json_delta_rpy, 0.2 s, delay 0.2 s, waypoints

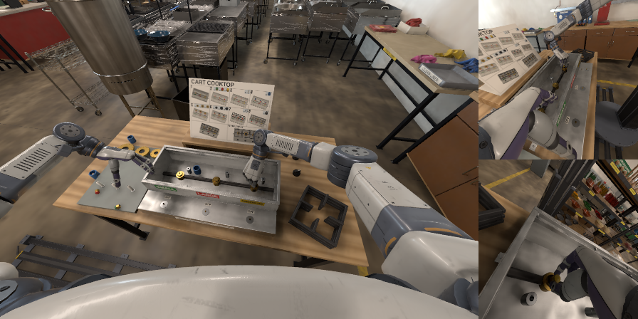R 500 -74 865, 0 0 -100, -91 42 0, 3, tips 16 34 124, 16 60 125, 6 45 63, -10 43 56, -22 42 51. L 442 391 1012, -44 -23 -87, -47 88 0, 96, tips 15 12 123, 21 -106 124, 4 -106 125, -13 -107 122, -28 -104 102. Base. Head 0 52. Camera 125 0 1525, 62 0 -79, 0 -100 0

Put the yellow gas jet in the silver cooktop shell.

{"right": {"position": {"x": 0.1, "y": 0.0, "z": -0.5}, "rotation": {"roll": -0.3, "pitch": -0.1, "yaw": -34.5}, "grip": 0.00, "thumb": {"thumb_x": 1.4, "thumb_y": 12.9, "thumb_z": -4.0}, "index": {"index_x": 2.1, "index_y": -13.1, "index_z": -4.0}, "middle": {"middle_x": 0.0, "middle_y": 0.1, "middle_z": 0.0}, "ring": {"ring_x": -0.1, "ring_y": 0.2, "ring_z": -0.3}, "little": {"little_x": 0.4, "little_y": 0.0, "little_z": 0.0}}, "left": {"position": {"x": -0.3, "y": 0.1, "z": -0.2}}, "base": {"forward": 0.0, "left": -0.3, "turn_left": 0.0}}
